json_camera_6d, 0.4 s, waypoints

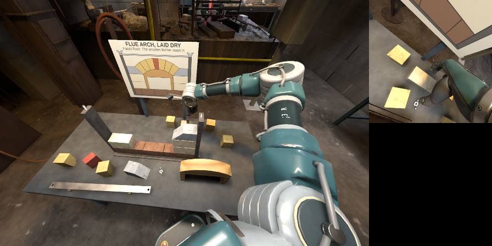R 24 -32 755, 1 83 56, 8 -56 83, 81, tips 15 -1 124, 24 95 126, 6 95 125, -10 41 66, -21 39 60. Base. Camera 682, 0 -66 -75
{"arm": {"position": [0.024, -0.032, 0.755], "rotation": [-0.997, -0.037, 0.074, 0.083, -0.558, 0.826], "gripper": 0.081, "thumb": [0.015, -0.001, 0.124], "index": [0.024, 0.095, 0.126], "middle": [0.006, 0.095, 0.125], "ring": [-0.010, 0.041, 0.066], "little": [-0.021, 0.039, 0.060]}, "base": [0.000, 0.000, 0.000]}

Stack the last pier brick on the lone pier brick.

{"arm": {"position": [0.032, -0.011, 0.799], "rotation": [-0.994, -0.079, 0.073, 0.105, -0.547, 0.831], "gripper": 0.081, "thumb": [0.015, 0.001, 0.124], "index": [0.024, 0.095, 0.126], "middle": [0.006, 0.094, 0.125], "ring": [-0.010, 0.041, 0.066], "little": [-0.021, 0.039, 0.060]}, "base": [0.000, 0.000, 0.000]}
